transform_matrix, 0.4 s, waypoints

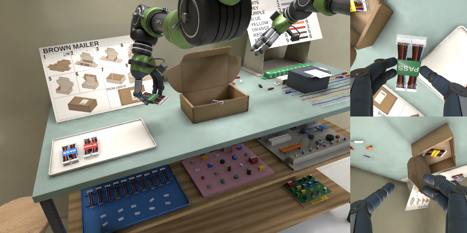R 575 -145 205, 38 58 -72, -83 55 1, 50, tips 0 -35 145, 12 34 147, -12 32 146. L 528 290 121, 14 -15 -98, -56 81 -20, 40, tips 0 28 145, 12 -29 146, -12 -29 146. Base. Camera -229 453 443, 84 -27 -47, -34 -94 -8
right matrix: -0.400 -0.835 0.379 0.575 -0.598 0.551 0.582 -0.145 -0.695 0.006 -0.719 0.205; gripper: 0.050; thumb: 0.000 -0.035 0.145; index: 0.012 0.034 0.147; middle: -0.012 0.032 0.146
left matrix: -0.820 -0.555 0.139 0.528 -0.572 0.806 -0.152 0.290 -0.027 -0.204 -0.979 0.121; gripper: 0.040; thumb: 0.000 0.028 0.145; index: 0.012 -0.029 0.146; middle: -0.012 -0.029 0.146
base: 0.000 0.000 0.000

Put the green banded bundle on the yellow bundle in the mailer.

right thumb: 0.000 -0.034 0.145; index: 0.012 0.033 0.147; middle: -0.012 0.033 0.146
left matrix: -0.997 0.016 0.080 0.541 0.000 0.981 -0.194 0.213 -0.081 -0.193 -0.978 0.134; gripper: 0.025; thumb: 0.000 0.015 0.140; index: 0.012 -0.015 0.143; middle: -0.012 -0.015 0.143
